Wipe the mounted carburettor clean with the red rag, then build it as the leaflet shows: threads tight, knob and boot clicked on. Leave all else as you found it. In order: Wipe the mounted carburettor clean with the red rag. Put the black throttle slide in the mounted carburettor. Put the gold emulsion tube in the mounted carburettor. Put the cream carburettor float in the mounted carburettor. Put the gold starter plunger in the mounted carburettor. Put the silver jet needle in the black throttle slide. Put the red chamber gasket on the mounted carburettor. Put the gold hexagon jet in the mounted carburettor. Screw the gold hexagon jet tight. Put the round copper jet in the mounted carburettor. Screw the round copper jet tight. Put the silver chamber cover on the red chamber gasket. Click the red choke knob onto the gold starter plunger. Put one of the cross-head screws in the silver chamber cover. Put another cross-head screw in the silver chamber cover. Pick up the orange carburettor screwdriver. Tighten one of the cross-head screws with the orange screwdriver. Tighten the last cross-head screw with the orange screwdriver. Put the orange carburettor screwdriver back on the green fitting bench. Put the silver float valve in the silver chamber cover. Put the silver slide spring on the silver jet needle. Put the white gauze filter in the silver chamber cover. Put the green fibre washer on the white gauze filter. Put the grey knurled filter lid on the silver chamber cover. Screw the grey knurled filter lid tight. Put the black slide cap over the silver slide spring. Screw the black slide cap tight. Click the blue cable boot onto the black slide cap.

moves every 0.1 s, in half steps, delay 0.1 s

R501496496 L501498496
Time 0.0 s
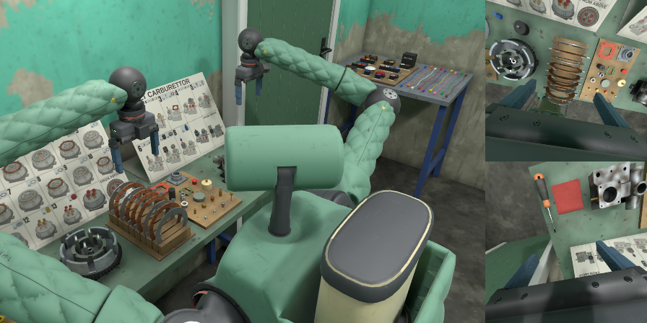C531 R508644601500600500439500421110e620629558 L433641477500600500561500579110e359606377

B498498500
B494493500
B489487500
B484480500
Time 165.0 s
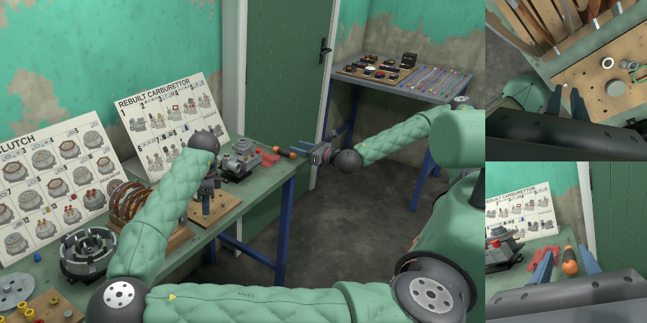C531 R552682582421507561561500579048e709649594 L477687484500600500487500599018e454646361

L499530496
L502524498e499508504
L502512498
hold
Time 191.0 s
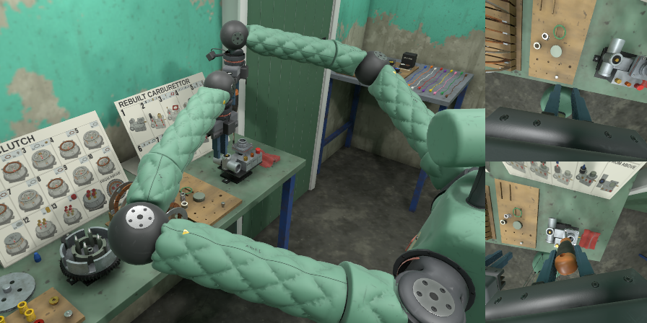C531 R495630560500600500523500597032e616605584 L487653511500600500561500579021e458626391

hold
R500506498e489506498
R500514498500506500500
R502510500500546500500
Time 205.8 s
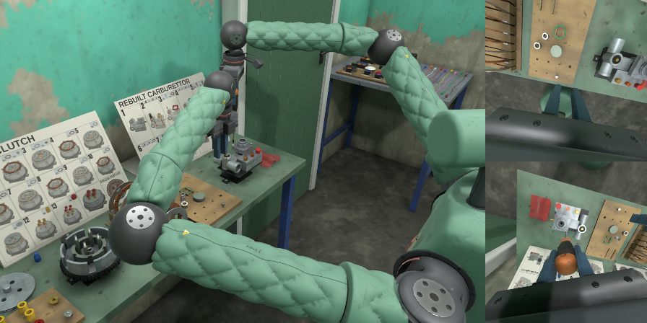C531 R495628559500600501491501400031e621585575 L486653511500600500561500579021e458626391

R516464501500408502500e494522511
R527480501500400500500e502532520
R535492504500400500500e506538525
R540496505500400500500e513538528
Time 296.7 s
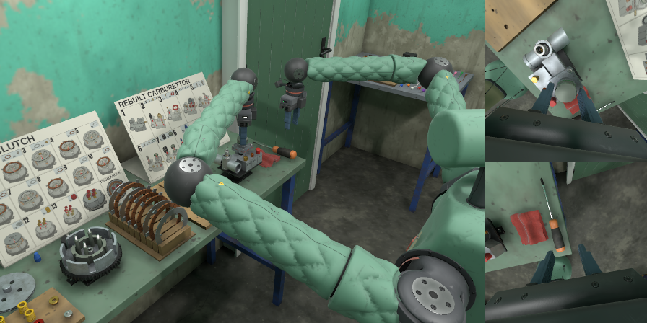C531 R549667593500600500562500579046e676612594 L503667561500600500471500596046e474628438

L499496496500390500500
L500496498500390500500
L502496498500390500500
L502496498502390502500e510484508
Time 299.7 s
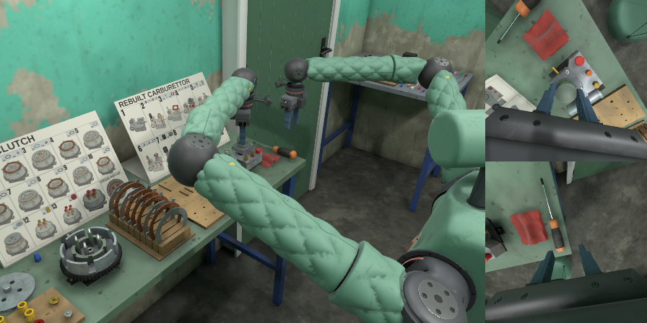C531 R549667593500600500562500579046e676612594 L503667561500600500477500403037e477615436

L500498498502612500500
L500498498502610500500
L500498498502614500500
L500498500502614500500e501526518
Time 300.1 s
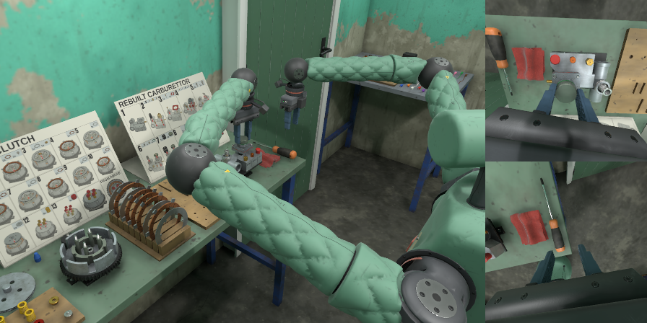C531 R549667593500600500562500579046e676612594 L503667561500600500413500451037e476620437

L500498500502614500500
L500498500502614500500
L502498500500612500500
L502498500500612500500
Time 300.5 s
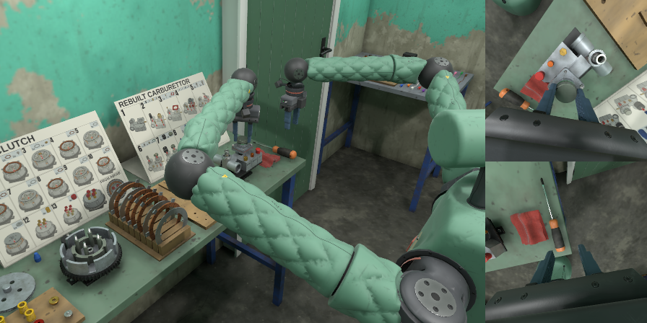C531 R549667593500600500562500579046e676612594 L503667561499600500405500532037e475624438

L502498500502612500500
L502498500502614498500
L502498500500614498500
L502498500500612500500
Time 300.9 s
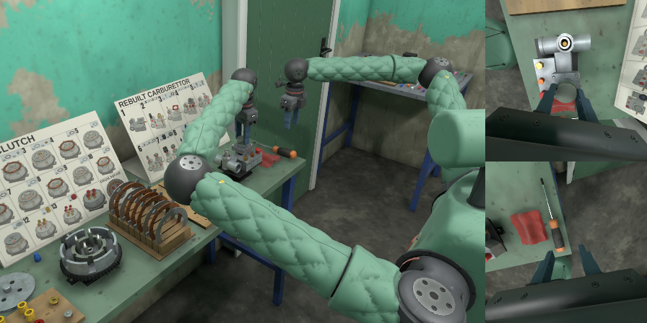C531 R549667593500600500562500579046e676612594 L503667561500600500460500592037e474628438

L502498498500612500500
L502498498500614500500
L502498498500614500500
L504498497500614500500e505518515
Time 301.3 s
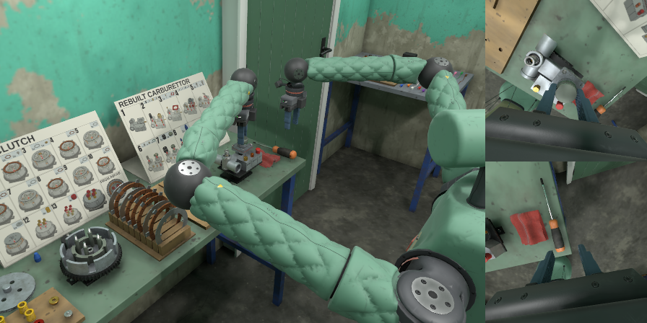C531 R549667593500600500562500579046e676612594 L503667561500600500542500591037e474632439

L504498497500612500500
L502498498500612500500
L502498498500612500500
L502498498500604500500
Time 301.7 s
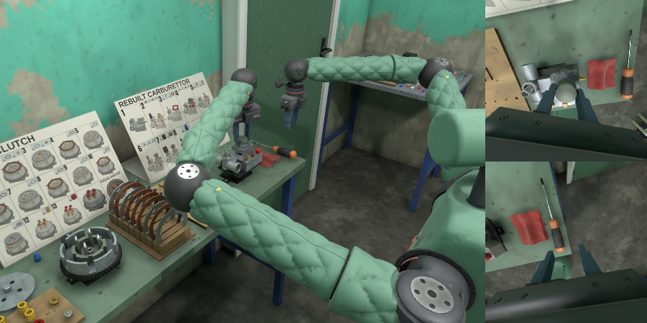C531 R549667593500600500562500579046e676612594 L503667561500600500596500529037e473634439

L502498498500564500500
L502498498500524500500
hold
hold
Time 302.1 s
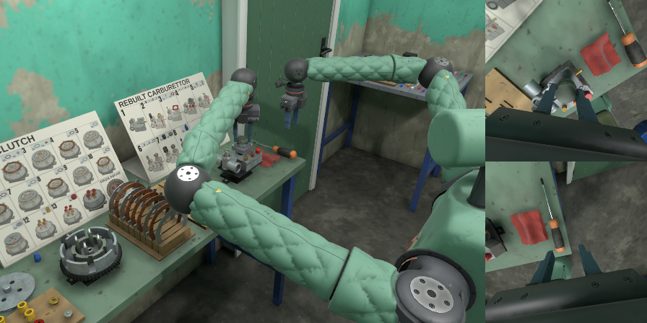C531 R549667593500600500562500579046e676612594 L503667561500600500600500501037e473635440

L501498496500500500510
L501498496500500500509
hold
hold
L500496498500492500500
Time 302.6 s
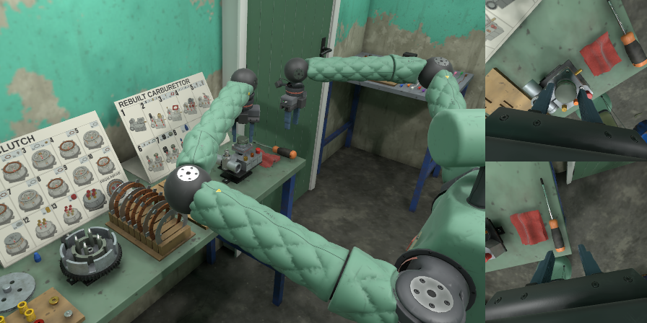C531 R549667593500600500562500579046e676612594 L503667561500600500600500501046e473635440

L500496498500454500500
L499496496500412500500
L501496496500392500500
L502496498500388500500e508492509
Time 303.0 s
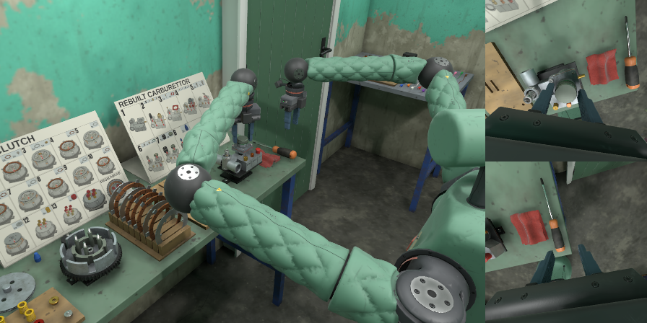C531 R549667593500600500562500579046e676612594 L503667561500600500585500553046e474634439

L502498498500390500500
L500498498502390500500
L499496496502390500500
L499496496500390500500
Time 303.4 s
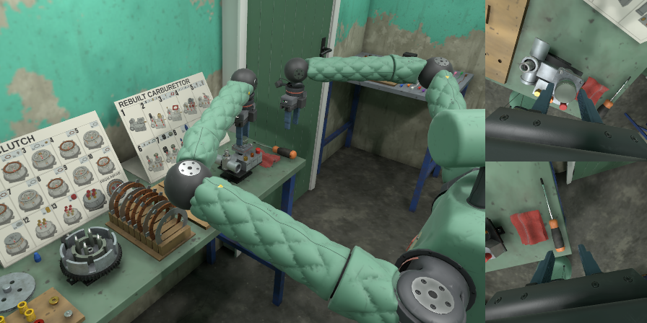C531 R549667593500600500562500579046e676612594 L503667561500600500519500598046e474631439

L502496498500388500500
L502496498500392500500
L502496498500390500500e507490505
L501496496500390500500
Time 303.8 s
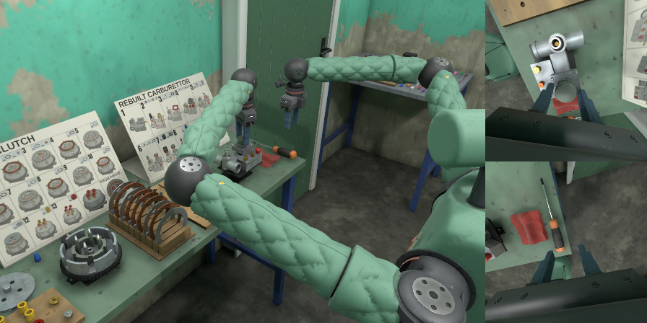C531 R549667593500600500562500579046e676612594 L503667561500600500440500580046e474628438

L501496496500388500500
L500498498502392500500
L500498498502390500500
L499496496500388500500
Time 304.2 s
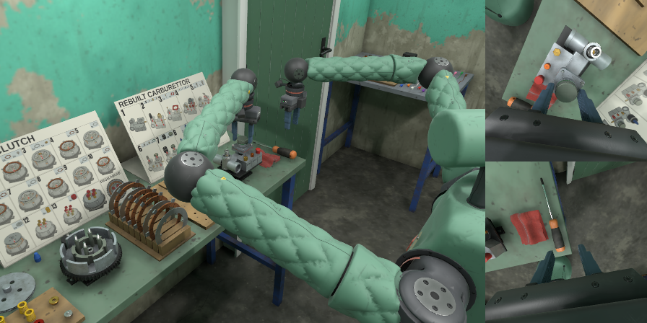C531 R549667593500600500562500579046e676612594 L503667561500600500400500509046e475624437

L502496498500390500500e512482510
L502496498500388500500
L501496496500390500500
L499496496500392500500
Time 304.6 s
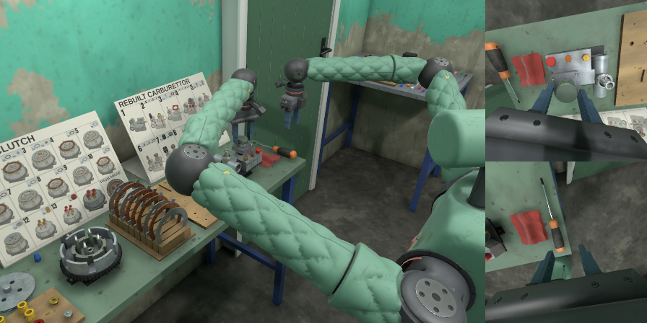C531 R549667593500600500562500579046e676612594 L503667561500600500426500433046e476619437

L500496498500390500500
L502496498500388500500
L502496498500392500500
L501498496500390500500
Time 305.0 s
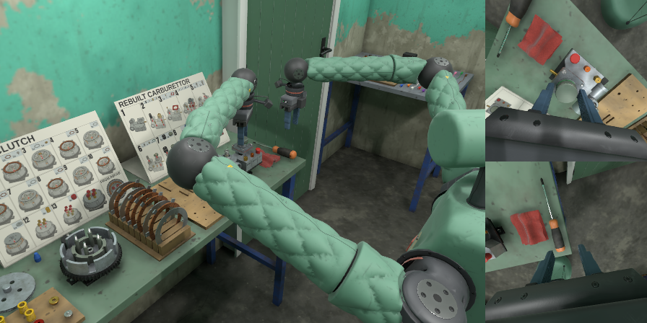C531 R549667593500600500562500579046e676612594 L503667561500600500499500400046e478614436

L499496496500392500460
L500496498500428500460
L502496498500472500460
L500498498500494500462
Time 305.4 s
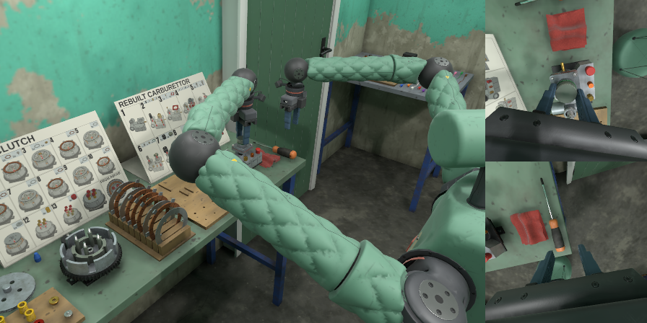C531 R549667593500600500562500579046e676612594 L503667561500600500551500414038e479610436

hold
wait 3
L499498496500524500500
L499498496500550500500e500518514
L500498498500580500500
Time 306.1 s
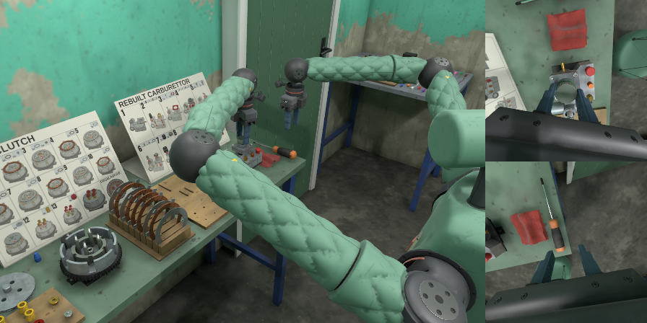C531 R549667593500600500562500579046e676612594 L503667561500600500540500408037e479611436

L500498498500600500500
L500498498500612500500
L500498498500612500500
L500498498502614500500
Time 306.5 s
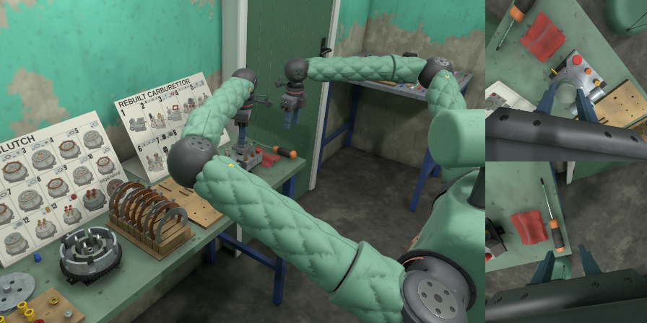C531 R549667593500600500562500579046e676612594 L503667561500600500468500405037e477617437

L500498498502614500500
L500498498502614500500
L500498500502612500500
L500498500500614500500e503526516
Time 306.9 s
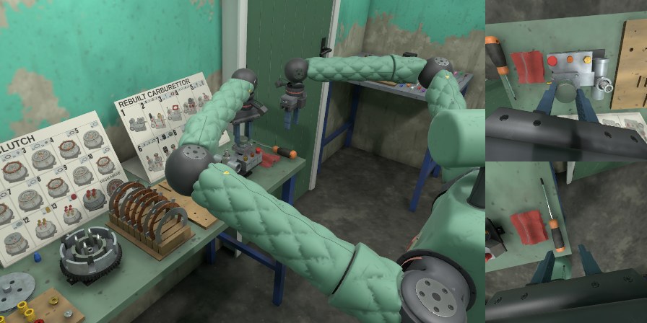C531 R549667593500600500562500579046e676612594 L503667561500600500408500461037e475622437

L500498500500612500500
L502498500502612500500
L502498500502614500500
L502498500500612500500
